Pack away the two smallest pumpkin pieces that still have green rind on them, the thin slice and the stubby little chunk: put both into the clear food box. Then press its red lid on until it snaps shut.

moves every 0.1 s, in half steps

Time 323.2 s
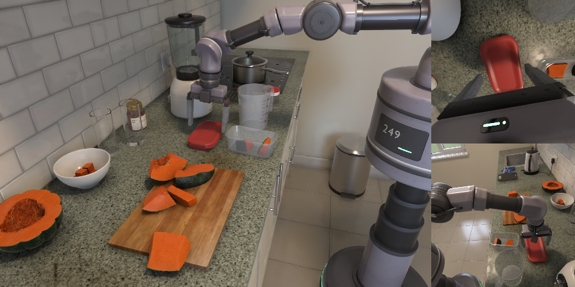C530 R487626495491600500595508469110e568536479

R498530501
R500534500
R500528500
R499520498498500501493
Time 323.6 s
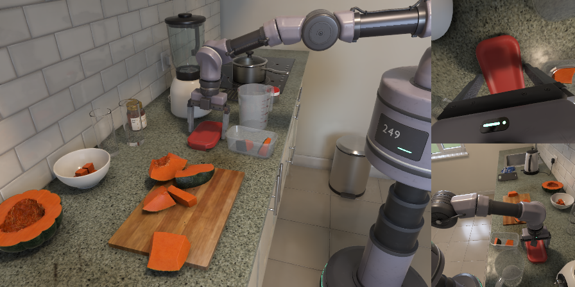C530 R487632495491600500595508469110e568543479

R499512498
R498506501
hold
R500500500500500500493
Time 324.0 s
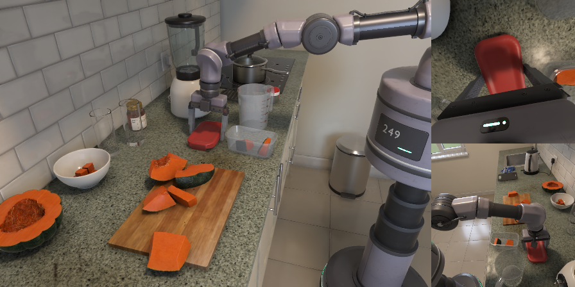C530 R487633495491600499595509469098e569546479

R500500500
R500500500500500500493
hold
R500500500500500500493
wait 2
R500490500
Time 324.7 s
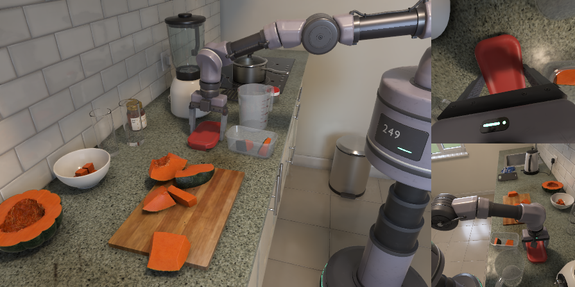C530 R487633495491600499595509469097e569546479

R500476500
R500452500
R503432498
R512420493503490500500
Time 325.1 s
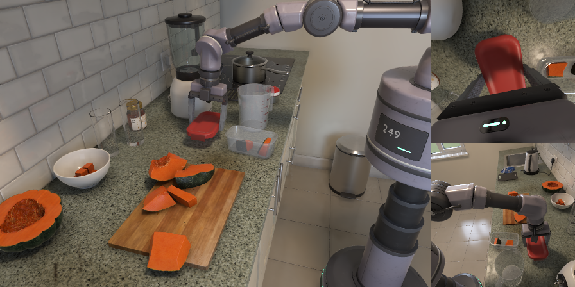C530 R487621495490599499595509470097e568534479

R525418487504476502500
R544436475504458502500
R561460465507442502500
R569480459511434505500
